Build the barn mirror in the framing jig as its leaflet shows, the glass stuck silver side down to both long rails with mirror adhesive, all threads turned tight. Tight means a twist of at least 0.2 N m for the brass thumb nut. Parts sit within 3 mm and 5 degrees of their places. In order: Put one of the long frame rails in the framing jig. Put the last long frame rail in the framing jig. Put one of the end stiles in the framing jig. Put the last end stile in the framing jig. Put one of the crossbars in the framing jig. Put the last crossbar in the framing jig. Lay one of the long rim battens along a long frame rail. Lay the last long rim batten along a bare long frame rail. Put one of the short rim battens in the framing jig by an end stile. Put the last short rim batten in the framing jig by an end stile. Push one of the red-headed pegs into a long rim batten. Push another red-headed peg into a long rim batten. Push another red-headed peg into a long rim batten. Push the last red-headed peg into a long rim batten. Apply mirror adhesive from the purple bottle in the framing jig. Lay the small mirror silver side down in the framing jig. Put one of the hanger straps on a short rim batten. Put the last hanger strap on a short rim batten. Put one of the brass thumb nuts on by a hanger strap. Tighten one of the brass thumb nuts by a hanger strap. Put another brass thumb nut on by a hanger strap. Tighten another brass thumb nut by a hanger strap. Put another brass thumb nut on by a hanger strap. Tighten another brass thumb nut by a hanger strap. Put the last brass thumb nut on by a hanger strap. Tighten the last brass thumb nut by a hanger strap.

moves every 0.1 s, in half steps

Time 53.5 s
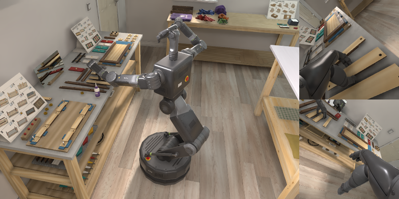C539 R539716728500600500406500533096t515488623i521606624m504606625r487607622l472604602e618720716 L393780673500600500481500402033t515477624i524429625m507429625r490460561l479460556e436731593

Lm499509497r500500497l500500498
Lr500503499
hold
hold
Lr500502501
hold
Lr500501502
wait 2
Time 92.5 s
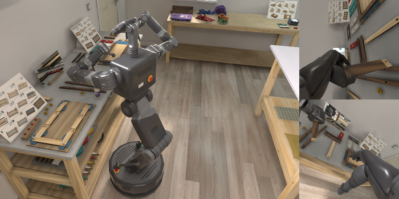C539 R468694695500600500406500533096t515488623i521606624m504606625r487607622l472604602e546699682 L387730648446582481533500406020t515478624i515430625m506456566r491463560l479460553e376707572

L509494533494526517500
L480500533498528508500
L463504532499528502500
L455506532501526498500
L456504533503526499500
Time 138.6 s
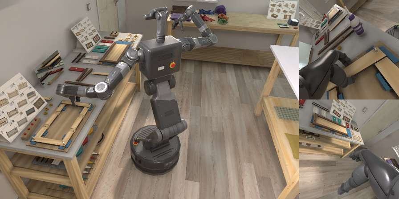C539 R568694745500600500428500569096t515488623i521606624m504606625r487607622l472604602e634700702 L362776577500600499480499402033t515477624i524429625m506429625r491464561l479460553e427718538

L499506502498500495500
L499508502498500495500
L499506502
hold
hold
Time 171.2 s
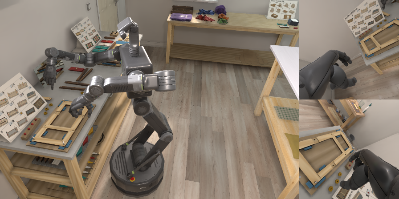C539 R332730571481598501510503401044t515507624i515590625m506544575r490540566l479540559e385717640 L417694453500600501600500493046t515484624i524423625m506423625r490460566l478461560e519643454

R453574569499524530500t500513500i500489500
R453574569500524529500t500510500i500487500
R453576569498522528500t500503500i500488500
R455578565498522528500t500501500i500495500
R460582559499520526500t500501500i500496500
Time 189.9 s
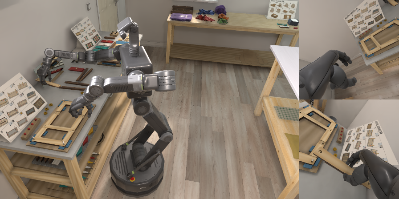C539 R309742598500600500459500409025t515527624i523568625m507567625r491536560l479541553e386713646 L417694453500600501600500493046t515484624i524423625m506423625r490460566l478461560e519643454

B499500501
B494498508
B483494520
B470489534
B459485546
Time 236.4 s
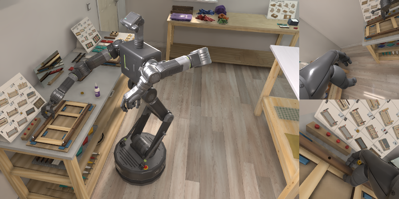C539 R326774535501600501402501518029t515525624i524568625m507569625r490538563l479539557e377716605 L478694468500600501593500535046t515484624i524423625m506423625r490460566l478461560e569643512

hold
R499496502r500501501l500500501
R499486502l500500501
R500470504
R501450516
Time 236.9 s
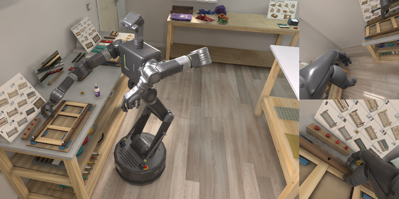C539 R326771535501600501402501518029t515525624i524569625m507569625r490540566l478539559e376716606 L478694468500600501593500535046t515484624i524423625m506423625r490460566l478461560e569643512

R503434532500502500500e474472538
R505434557
R510444579
R510452597
R511460604
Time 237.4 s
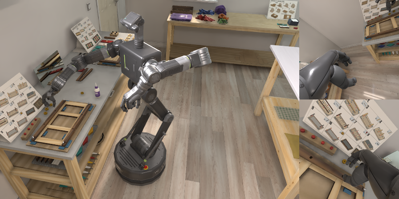C539 R328756551500600501402500519029t515524624i524569625m507569625r490540566l478539559e369711624 L478694468500600501593500535046t515484624i524423625m506423625r490460566l478461560e569642512

R511462611500500500500
R513464610e490482608
R513462610
R512462609499502497500
R512464609
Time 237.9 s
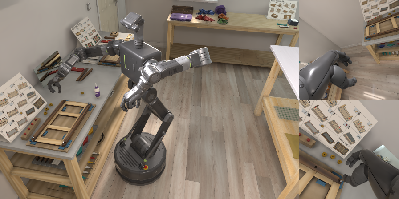C539 R331747576499600500402499519029t515524624i524569625m507569625r490540566l478539559e367707652 L478694468500600501593500535046t515484624i524423625m506423625r490460566l478461560e570643512

R511464606
R511468606
R512474609
R513480611500500500500
R513486610
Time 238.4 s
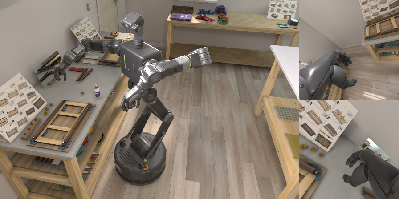C539 R335739607500600500402500520029t515524624i524569625m507569625r490540566l478539559e375700680 L478694469500600501593500535046t515484624i524423625m506423625r490460566l478461560e570643512

R513494610
R512500609
R511508611
R512514609500502500500
R512520607e587442564
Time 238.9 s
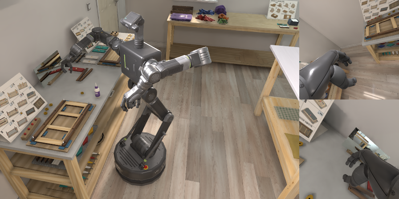C539 R338740637500600499402500520029t515524624i524569625m507569625r490540566l478539559e395686704 L478694469500600500593500535046t515484624i524423625m506423625r490460566l478461560e570643512

R511524606e586450553
R511526606e586452544
R510526603
R511528606
R511524606
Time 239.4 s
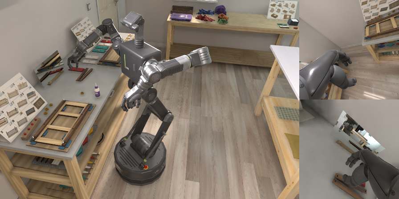C539 R341747662500600499402500521029t515524624i524569625m507569625r490540566l478539559e417673715 L478694469500600500593500535046t515484624i524423625m506423625r490460566l478461560e569642512

R511524604
R511526602
R510538593
R508550578
R504552548
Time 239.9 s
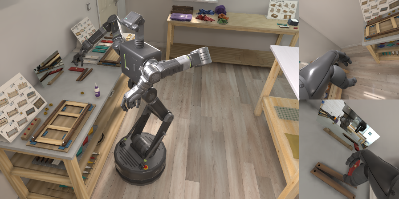C539 R344755689500600499402500521029t515524624i524569625m507569625r490540566l478539559e428667717 L478694469500600500593500535046t515484624i524423625m506423625r490460566l478461560e569642512

R501544518
R499526502
hold
hold
hold
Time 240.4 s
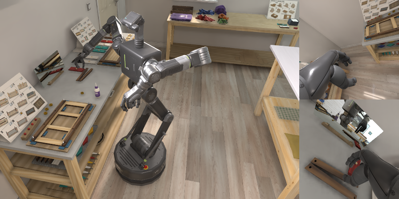C539 R345763694500600499402500521029t515524624i524569625m507569625r490540566l478539559e426669717 L478694469500600500593500535046t515484624i524423625m506423625r490460566l478461560e569642512

hold
hold
R496498494
hold
R498500495
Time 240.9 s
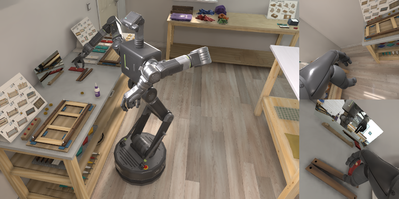C539 R345763693500600499402500521029t515524624i524569625m507569625r490540566l478539559e426670717 L478694469500600500593500535046t515484624i524423625m506423625r490460566l478461560e569642512

hold
hold
R499502497
R501518498
R501540498503498499500
R503558499
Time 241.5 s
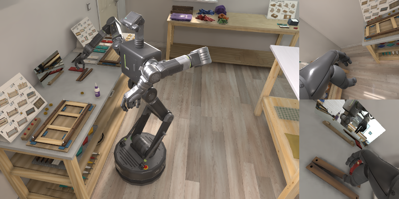C539 R345767693500600500402500520029t515524624i524569625m507569625r490540566l478539559e424672717 L478694469500600500593500535046t515484624i524423625m506423625r490460566l478461560e569642512

R501564498500498500500
R501550498500498500500e487534500
R500534500
R501520498
R501512498
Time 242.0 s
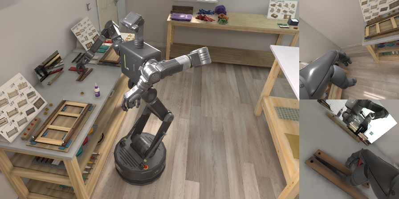C539 R345779693500600500402500519029t515525624i524569625m507569625r490540566l478539559e420679717 L478694469500600500593500535046t515484624i524423625m506423625r490460566l478461560e569643512

R499506497
hold
hold
hold
Rt500505500i500496500m500495500
hold
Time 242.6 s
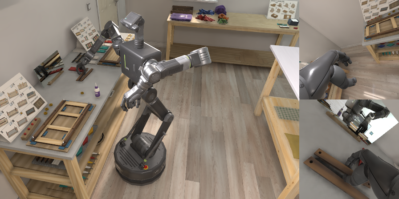C539 R345780693500600500402500519029t515525624i524569625m507569625r490540566l478539559e420680717 L478694469500600500593500536046t515484624i524423625m506423625r490460566l478461560e569643512

Rt500505500i500496500m500495500
Rt500504500i500496500m500495500
Rt500499500m500499500
hold
Rt501508498m499496498
Rt501516496i499496499m499493497r500500497l501501498
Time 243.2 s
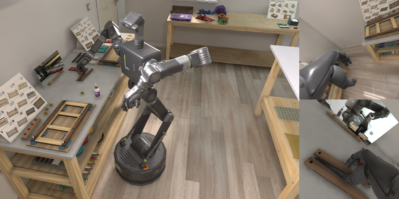C539 R345780693500600500402500519019t515528624i524563625m507563625r490540566l478539559e420680717 L478694469500600500593500535046t515484624i524423625m506423625r490460566l478461560e569643512

Rt502520494i498494498m499491496
Rt501517495i498493498r500500497l501500497
Rr500500497l500500498
Rm500491497r500500497l500500498
Rr500500497l500500498
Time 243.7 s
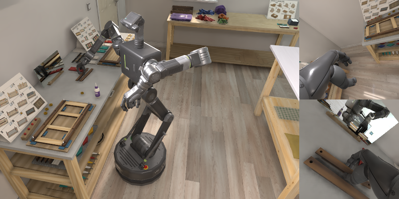C539 R345780693500600500402500519017t515531624i523563625m506563625r490540561l479540556e420680717 L478694469500600500593500535046t515484624i524423625m506423625r490460566l478461560e569643512

hold
Rr500501497l500501498
Rr500498500
Rr500498500
hold
Rr500498501
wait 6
R498484499
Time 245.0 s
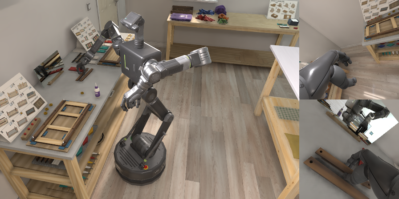C539 R345780693500600500402500519017t515531624i523563625m506563625r490537560l479541553e420680717 L478694469500600500593500535046t515484624i524423625m506423625r490460566l478461560e569643512

R499468497
R501448498
R501434494
R502424486500494500500
R503420470500488500500
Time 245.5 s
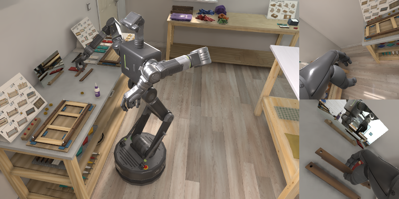C539 R345767692500600500402500518017t515531624i523563625m506563625r490537560l479541553e425671717 L478694469500600500593500535046t515484624i524423625m506423625r490460566l478461560e569643512

R506420450500480500500
R508420429500474500500e519460493
R511424419501468498500e514466493
R511426413501466498500e509464491
R511430413500466500500
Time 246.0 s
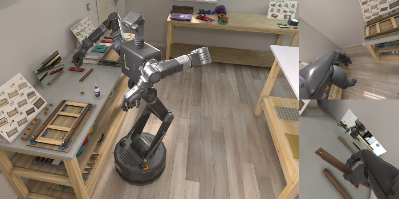C539 R348746675500600501400500493017t515531624i523563625m506563625r490537560l479541553e429661715 L478694469500600500593500536046t515484624i524423625m506423625r490460566l478461560e569642512

R510428410498464499500
R510426410498464499500
R510430410500464500500
R512436407500464500500
R513448405498462499500
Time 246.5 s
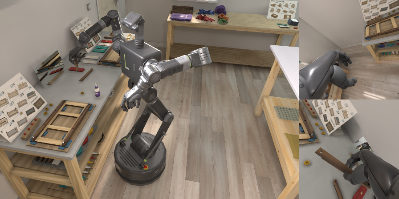C539 R351729653499600501407500464017t515531624i523563625m506563625r490537560l479541553e427656713 L478694469500600500593500535046t515484624i524423625m506423625r490460566l478461560e569643512

R512466402498460499500
R512482402498462499500
R512502402500462500500e424552487
R511518399500460500500
R512538402500460500500
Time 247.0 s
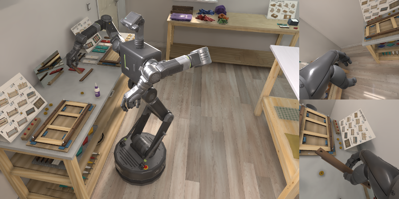C539 R355725625499600501428500431017t515531624i523563625m506563625r490537560l479541553e409667710 L478694469500600500593500536046t515484624i524423625m506423625r490460566l478461560e569643512

R512552402498462499500
R513560405498464499500
R511564408500464500500
R511566408500464500500
R512566407500464500500
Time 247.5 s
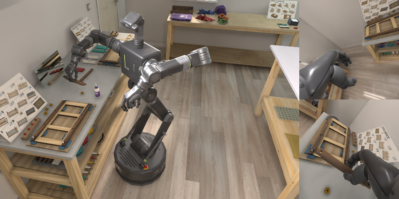C539 R358739603500600501452501412017t515531624i523563625m506563625r490537560l479541553e388695698 L478694469500600500593500535046t515484624i524423625m506423625r490460566l478461560e570643512

R511566408499464502500
R511568413499466502500
R511574428500472500500
R509578447500478500500
R504568471500488500500
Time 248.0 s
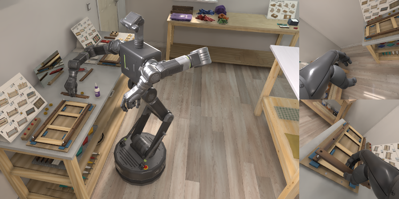C539 R362760580500600501482501402017t515531624i523563625m506563625r490537560l479541553e380718679 L478694468500600500593500535046t515484624i524423625m506423625r490460566l478461560e570643512

R501548489499496502500
R499524497
hold
hold
hold
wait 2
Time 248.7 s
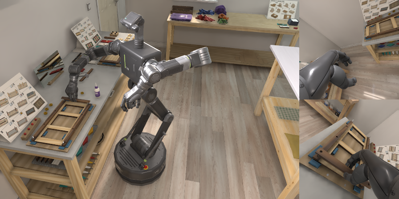C539 R362767578499600501483500401017t515531624i523563625m506563625r490537560l479541553e381721678 L478694469500600500593500536046t515484624i524423625m506423625r490460566l478461560e570643512

R501500503
hold
R499498502
hold
hold
R498500499
